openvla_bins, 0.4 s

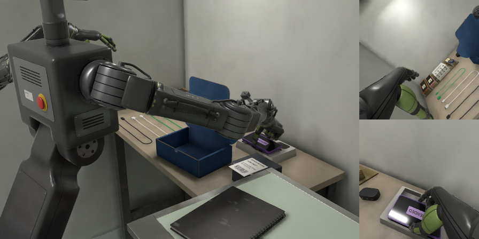R 315 74 1462, -20 73 65, 84 -22 50, 38, tips 15 11 125, 15 83 126, 7 45 63, -10 43 56, -22 42 51. L -324 -267 1594, 34 74 58, -86 49 -13, 96, tips 15 12 123, 21 -106 124, 4 -106 125, -13 -107 122, -28 -104 102. Base. Camera 1495, -3 -92 -38

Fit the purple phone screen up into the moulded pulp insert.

128 135 132 121 132 131 60 128 128 128 128 128 128 128 128 128 128 128 128 128 128 128 128 128 128 128 128 128 255 128 128 128 128 128 128 128 128 128 128 128 128 128 128 128 128 128 128
